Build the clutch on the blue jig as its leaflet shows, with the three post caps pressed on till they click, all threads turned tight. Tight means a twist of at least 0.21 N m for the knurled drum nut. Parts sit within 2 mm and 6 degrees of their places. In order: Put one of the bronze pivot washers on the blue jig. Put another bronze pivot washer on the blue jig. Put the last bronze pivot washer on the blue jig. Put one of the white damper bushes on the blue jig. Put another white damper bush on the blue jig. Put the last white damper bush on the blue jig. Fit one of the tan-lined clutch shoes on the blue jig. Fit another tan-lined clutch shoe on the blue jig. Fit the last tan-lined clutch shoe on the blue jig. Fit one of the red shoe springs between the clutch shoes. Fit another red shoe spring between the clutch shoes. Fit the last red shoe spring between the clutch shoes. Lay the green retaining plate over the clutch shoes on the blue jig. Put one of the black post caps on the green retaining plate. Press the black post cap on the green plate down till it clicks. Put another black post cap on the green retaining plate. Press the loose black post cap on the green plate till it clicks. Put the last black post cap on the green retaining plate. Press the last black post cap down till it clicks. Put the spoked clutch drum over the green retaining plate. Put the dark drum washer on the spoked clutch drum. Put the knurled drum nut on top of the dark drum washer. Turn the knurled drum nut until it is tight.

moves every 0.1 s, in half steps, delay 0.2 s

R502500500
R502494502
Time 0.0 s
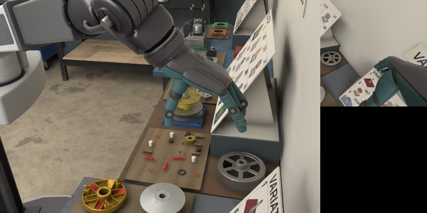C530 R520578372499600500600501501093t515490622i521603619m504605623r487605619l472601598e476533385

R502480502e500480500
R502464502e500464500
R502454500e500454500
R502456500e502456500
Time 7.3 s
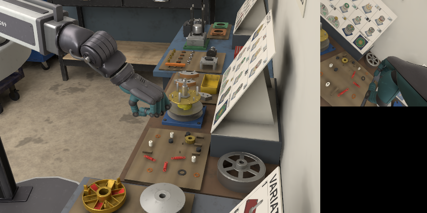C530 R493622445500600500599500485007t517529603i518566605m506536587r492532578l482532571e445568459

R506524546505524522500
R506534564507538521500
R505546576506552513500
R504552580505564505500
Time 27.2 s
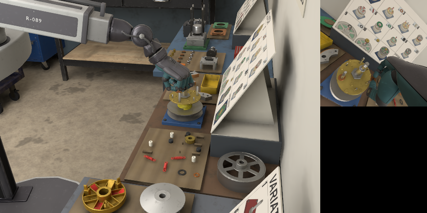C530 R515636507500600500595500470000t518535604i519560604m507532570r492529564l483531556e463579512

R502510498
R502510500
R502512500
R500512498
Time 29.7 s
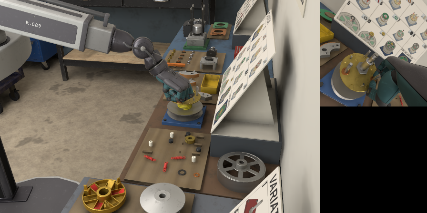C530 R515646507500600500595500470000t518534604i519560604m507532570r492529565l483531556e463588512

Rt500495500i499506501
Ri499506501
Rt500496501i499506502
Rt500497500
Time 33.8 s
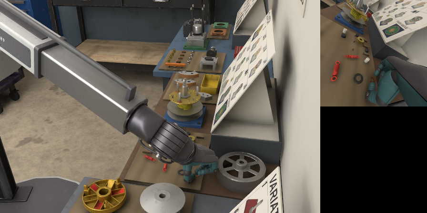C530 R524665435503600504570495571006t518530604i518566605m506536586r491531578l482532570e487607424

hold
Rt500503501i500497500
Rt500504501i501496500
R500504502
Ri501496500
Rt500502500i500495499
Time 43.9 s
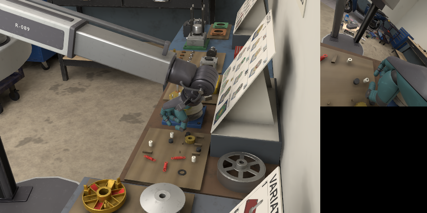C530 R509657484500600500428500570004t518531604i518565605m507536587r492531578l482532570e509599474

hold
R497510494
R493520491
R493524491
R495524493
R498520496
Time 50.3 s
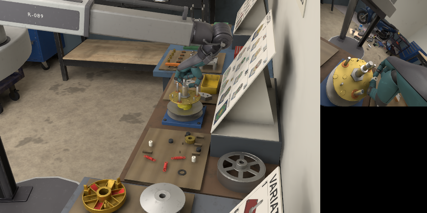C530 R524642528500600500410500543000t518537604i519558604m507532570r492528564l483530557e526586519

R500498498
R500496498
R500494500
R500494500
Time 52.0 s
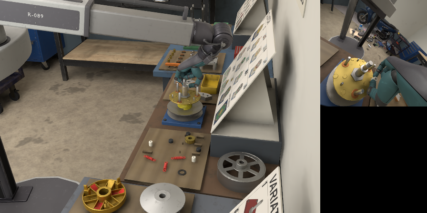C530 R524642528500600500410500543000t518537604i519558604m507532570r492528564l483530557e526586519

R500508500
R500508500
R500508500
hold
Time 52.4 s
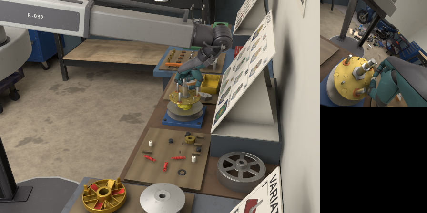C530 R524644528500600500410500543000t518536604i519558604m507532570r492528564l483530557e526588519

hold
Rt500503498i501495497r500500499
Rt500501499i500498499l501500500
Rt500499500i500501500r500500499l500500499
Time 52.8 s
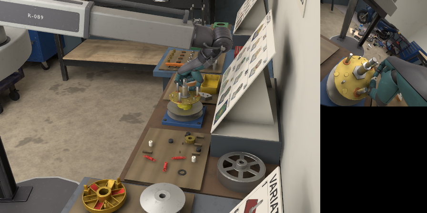C530 R524645528500600500410500543000t518536604i519558604m507532570r492528564l483530557e526589519

Rr499500500l500500501
Rt500499500i500501500r499500500l500500501
Rt500499500i500501500r500501500l500500501
Rt500496500i500503501r500500499
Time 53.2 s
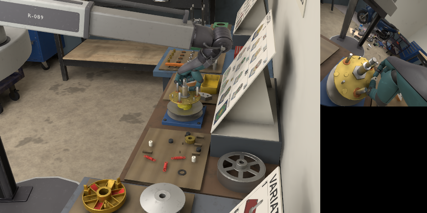C530 R524645528500600500410500543000t518535604i519560604m507532570r492528565l482530557e526589519

Rt500494502i499506501m500500504r500500503l501500504
Rt499494500i499505500m500502509r500501507l500500505
Rt499499500i499504501m500503510r500501506l500501510
R502498498i499503501m500501506l500501508
R502482498m499500507r500501503l500501503
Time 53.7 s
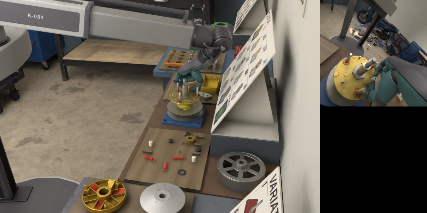C530 R524645528500600500410500543003t518530605i518563604m507533573r492528568l482530559e526589519

R500462498500502498500i500501500m499501506r500501503l500501502
R493436495495506489500i500499500m499502506r500501503l500501502
R486420488489510479500m500501503r499501503
R478424472489514479500m500501502r499501503l500501502
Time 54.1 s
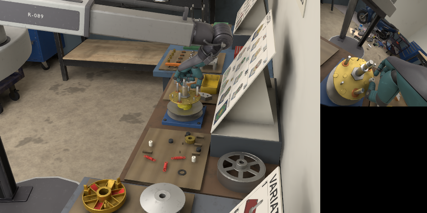C530 R524641528500600500410501543004t518531604i518566605m506534583r492530573l482531566e526585519

R472442455492518485500m500501501l500501502
R464476436495522493500m500501501r500500502
R458512421498526496500r500500501
R455542413498530498500l501500501
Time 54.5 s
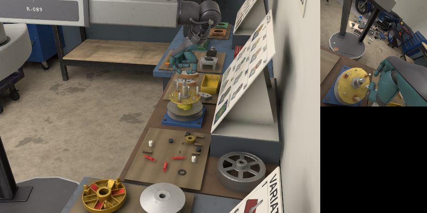C530 R520625522514599492416516552004t518531604i518565605m506535586r491531577l481532568e514568515

R452562409498534500500l501500502
R452570409500536500500l500500501
R453570411502534502500l500500501
R453568413502532504500l500500501
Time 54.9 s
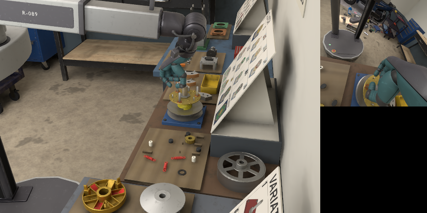C530 R510633503513598487430519569004t518531604i518565605m506536586r491531578l482532569e501574497

R453566417507528505500
R461556426511522507500
R468542437513516508500
R476530453515510510500
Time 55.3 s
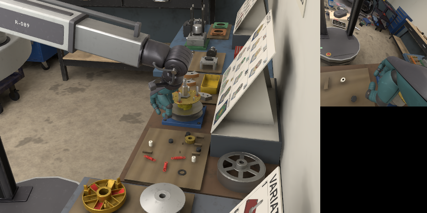C530 R499648484508599488449515585004t517531604i518565605m506536586r491531578l482532570e489588476

R486522467513506508500
R494514481509502505500
R497508492
R500504498500500502500
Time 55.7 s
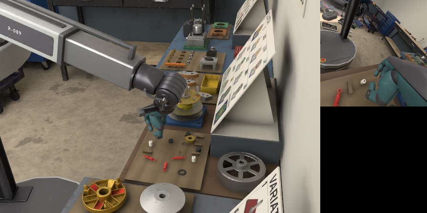C530 R493656474501600498457502590004t518531604i518565605m506536586r491531579l482532570e486597461

hold
R500500500
hold
hold
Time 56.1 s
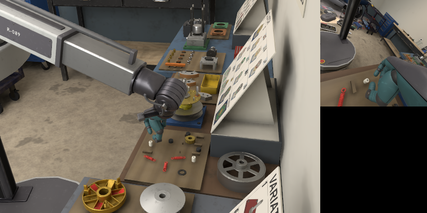C530 R493657473500600500457500590004t518531604i518565605m506536586r491531579l482532570e487598459

R502500500
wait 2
R496510497
R491520493
R491524493
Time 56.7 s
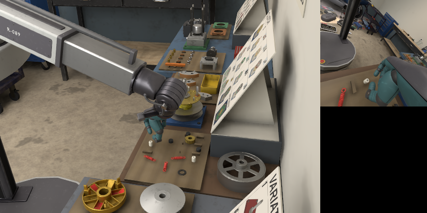C530 R492657473500600500457500590004t518531604i518565605m506536586r491531579l482532570e487598459

R494522497
R498518498
R502514498
R502510500
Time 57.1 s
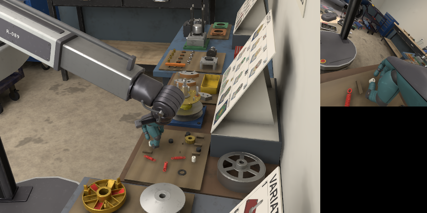C530 R490662472500600500457500590004t518531604i518565605m506536586r491531579l482532570e485602458

R500506500
hold
hold
hold
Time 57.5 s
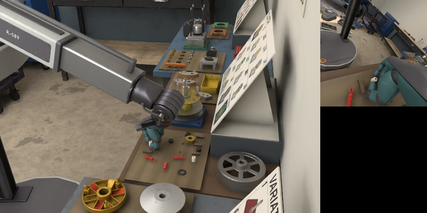C530 R490664472500600500457500590004t518531604i518565605m506536586r491531579l482532570e485604458

Rt500503500i501496499
R502500500t500505500i501495499
Ri501495499
Ri500495499
Ri500495499
Rt500497499i500499499
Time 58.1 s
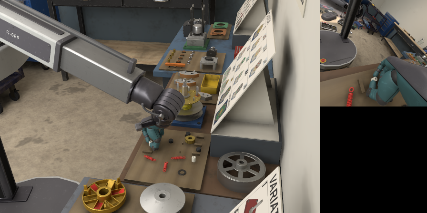C530 R490664472500600500457500590000t518535604i519561604m506536587r491531579l482532570e485604458

Rt500500498i500498498m500500499r500500498l501500499
Rt501504497i501496497m500498496r500499496l501499496
R502494500t501504498l502499496
R502482500t500505499i501495498m500498496r500499496l502499496
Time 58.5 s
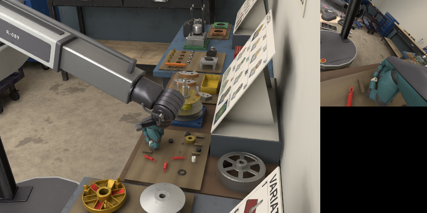C530 R490664472500600500457500590000t517534604i519559604m506536586r491531578l482532570e485604458

R504466503500506500500i501494498m500498496r500499496l502500496
R509448509500518500500m500498496r500499496l501499496
R523436523502536500500t500505497i501494497m500499496r500499496l501499496
R541434539502554500500m500499496r500499496l500499496
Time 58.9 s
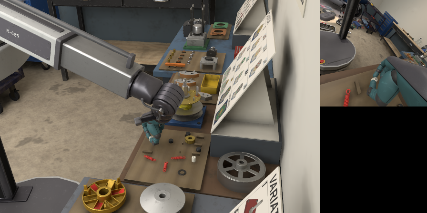C530 R491658472500600500460500592000t518536604i519557604m506533581r491530574l484531564e485601458

R555440552500566500500m500499496r500499496
R560452559500572500500m500499496r500499496l500500498
R564462563502576498500m500499496r500499496l500501498
R566470564502576498500
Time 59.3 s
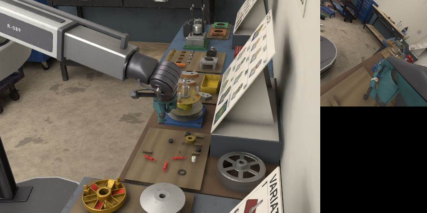C530 R499646480499600499495501600000t518536604i519557604m506532577r491529570l483530560e483589462

R566478564502574498500m500500497r500500496l500501499
R567484566502572498500
R564490563501564496500
R557496555501550496500m500501498r500501497
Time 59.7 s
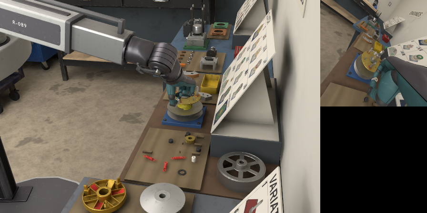C530 R515639495499600500555501584000t517537604i519557604m507531572r492528566l483531557e480582475

R548504544502536498500
R534512532500524498500
R521516520500514498500
R509512507t501503497i501495497
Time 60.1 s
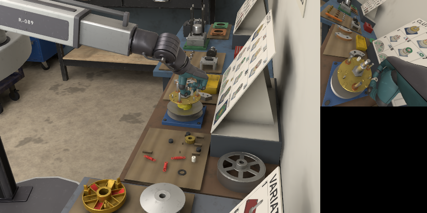C530 R525638506499600501578500562000t517537604i519557604m507532570r492529565l483531557e482582490

R502508500t500501498i500497498m500500501r500500499l501500502
Rt500501499m500500504r500501501l501500504
Rm500501505r500501503l501500505
Rm500501505l500500505
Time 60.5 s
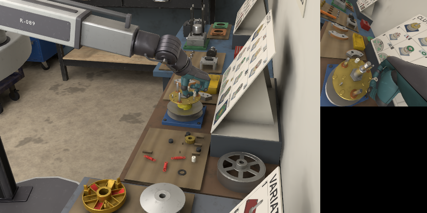C530 R528641508500600500582500557000t518536604i519558604m507533571r492529565l483531557e483584493

Rm500501504r500500502l500500504
hold
hold
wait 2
R500502502
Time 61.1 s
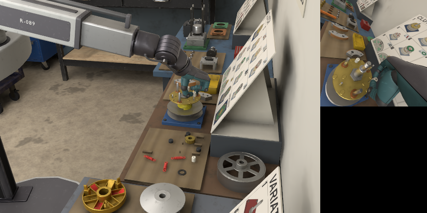C530 R528641508500600500582500557000t518536604i519558604m507533577r492530569l483531562e483584493

hold
R500502502
R500504502
R500508502
R502510500
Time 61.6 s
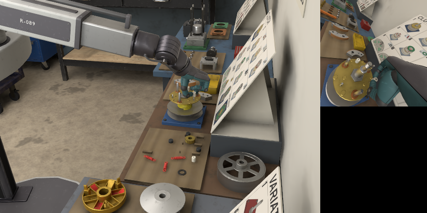C530 R527641509500600500582500557000t518536604i519558604m507533577r492530569l483531562e483584494

R502510498
R502510498
R502500500
hold
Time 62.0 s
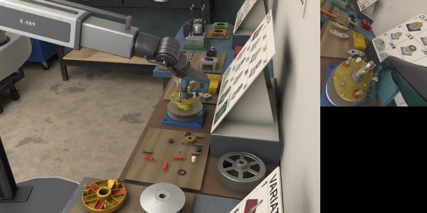C530 R528642509500600500582500557000t518536604i519558603m507533577r492530569l483531562e483586494

hold
hold
hold
R500498498
R500494498
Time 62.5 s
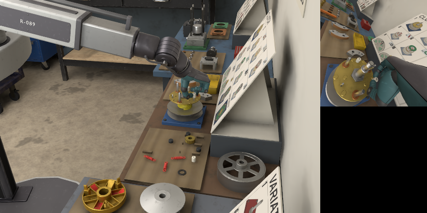C530 R528642509500600500582500557000t518536604i519558603m507533577r492530569l483531562e483586494

R502492500
R502494500m500500501
hold
hold
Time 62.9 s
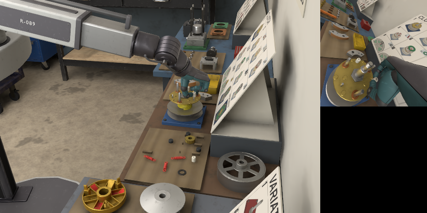C530 R528641509500600500582500557000t518536604i519558603m507533577r492530569l483531562e483585494

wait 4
R500500500
R498504498
R500508498
R502510500
R500510500
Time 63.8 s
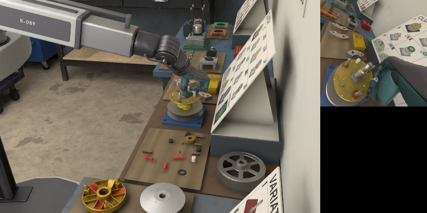C530 R527641509500600500582500557000t518536604i519558603m507533578r492530569l483531562e483585494

R500510500
R502512500
R502512500
R500510498
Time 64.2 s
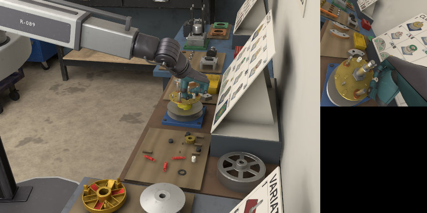C530 R527643509500600500582500557000t518536604i519558603m507533578r492530569l483531562e483586494

R502508498
hold
hold
Ri500498499
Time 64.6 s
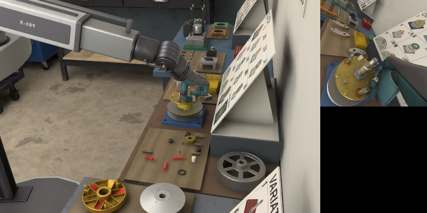C530 R527645509500600500582500557000t518536604i519558603m507533578r492530569l483531562e483588494

Rt500500499i500499500
Rt500499500i500501500r500500501l500500501
Rr500500501l500500501
R500500500t500499500i500501500r500500499l500500499
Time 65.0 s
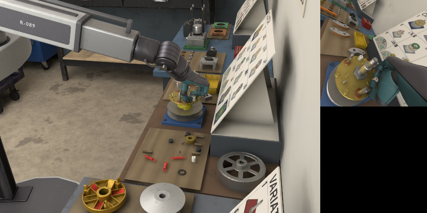C530 R527646509500600500582500557000t518536604i519558604m507533578r492530569l483531562e483588494

Rt500498500i500501500r500500499l500500499
Rt500496500i499503500
Rt500495501i499505501m500501503r500500502l500500502
Rt500497500m500501505r500500504l500501506
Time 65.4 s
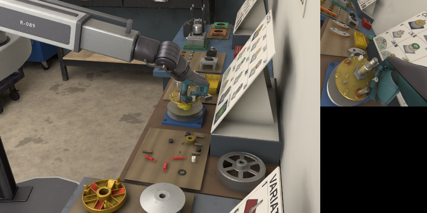C530 R527645509500600500582500557000t518535604i519559604m507533578r492530570l482531562e483588494

Rm500501505r499500505
R502498498m500501505r499501506l500501506
R502482500r499501503
R500466498m499501503r500501502l500501503
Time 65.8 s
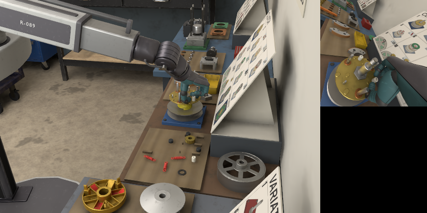C530 R527645509500600500582500557004t518530604i518564605m507534582r492530573l482531566e483588494

R492462485500502500500m499501502r500501501l500501502
R484466466500504500500
R474476435500508500500m500501501
R468490407500512500500
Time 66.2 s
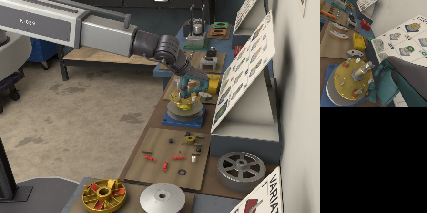C530 R527640508500600500582500557004t518530604i518564605m506535586r491531577l482532569e482583493

R472504389500516500500
R479514380500518502500
R491520376500520502500
R501528377498520500500
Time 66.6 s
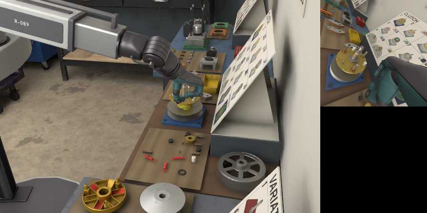C530 R520637489501600501587499549005t518530604i518565605m506536586r491531578l482532570e475581479

R510536382498518500500
R517542391498518500500
R519550413498514500500
R516552438498510500500
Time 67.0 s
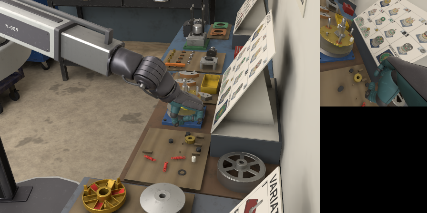C530 R519641466501600501593499538005t518530604i518565605m506536586r491531578l482532570e473586459

R513546462498508500500
R508536483
R503524496
R502514498
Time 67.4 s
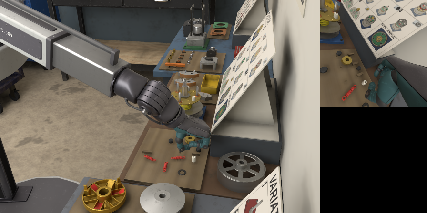C530 R523652449500600501596499529005t518530604i518565605m506536586r491531578l482532570e477595448

hold
hold
hold
hold
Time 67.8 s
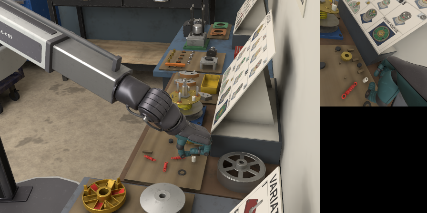C530 R523657447500600500596500528005t518530604i518565605m506536586r491531578l482532570e477598448

hold
hold
hold
R502502502
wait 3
R499510508
R498522514
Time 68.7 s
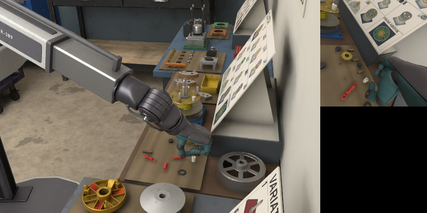C530 R523657447500600500596500528005t518530604i518565605m506536586r491531578l482532570e477598448

R500526514
R499524510
R501522506
R500516502
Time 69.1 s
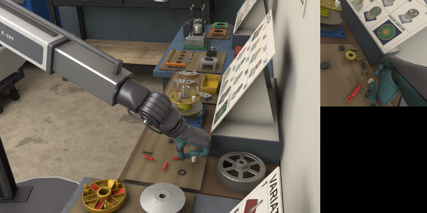C530 R523661450500600500596500528005t518530604i518565605m506536586r491531578l482532570e477601450

R500510500
R500506498
R502504500
hold
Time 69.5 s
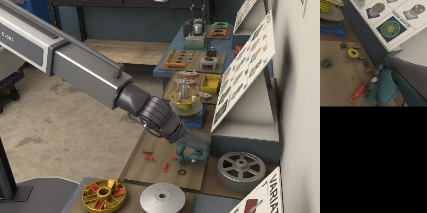C530 R523664450500600500596500528005t518530604i518565605m506536586r491531578l482532570e477605451

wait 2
R502500498t500504500i501497500
R503500496t500505500i501495499
hold
Ri500495499
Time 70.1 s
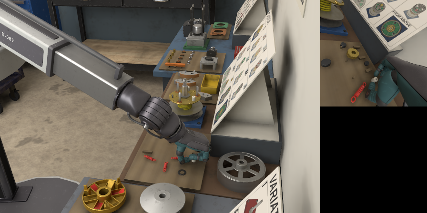C530 R523665450500600500596500528004t518531604i518564605m506536586r491531578l482532570e477605450

Rt499502500i500495499
Rt500498499i500499499
Rt500501498i500498498m500500498r500499498l501500499
Rt501504496i501496497m500498496r500499496l501499496
